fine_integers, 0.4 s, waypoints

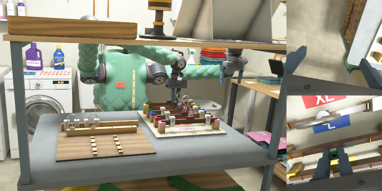R 544 204 109, 0 0 -100, 0 -100 0, 17. L 516 564 208, 0 0 -100, 0 -100 0, 110. Base. Camera 1830 -344 500, -93 26 -26, 26 97 5
54370,20417,10944,-31408,31,22,1667,51607,56415,20823,-31402,0,35,11000,0,0,0

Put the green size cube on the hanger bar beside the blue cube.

54380,20441,10685,-31387,21,39,0,51567,56498,20787,-31417,-2,34,11000,4,5,-3
